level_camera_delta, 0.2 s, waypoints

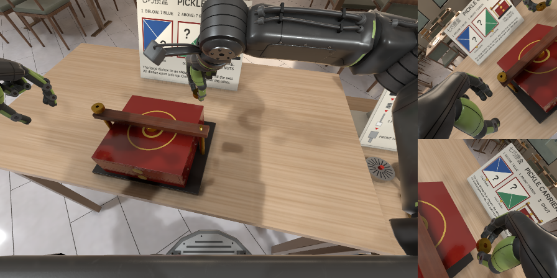R -25 319 373, 1 100 1, -31 -1 95, 21, tips 15 29 124, 24 66 125, 6 65 125, -10 43 56, -22 42 51. L -365 283 275, 0 100 -1, -37 0 -93, 41, tips 15 -18 124, 24 -75 125, 7 -75 125, -10 -40 66, -21 -39 59. Base. Head 0 55. Camera 505, 0 82 57, 100 0 0

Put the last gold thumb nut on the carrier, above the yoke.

R505493453499500500485t501513496i499493498m500493497r500500500l501499501 L500500500500500500501t500500500m500499500r500500500l500500500 B500500500
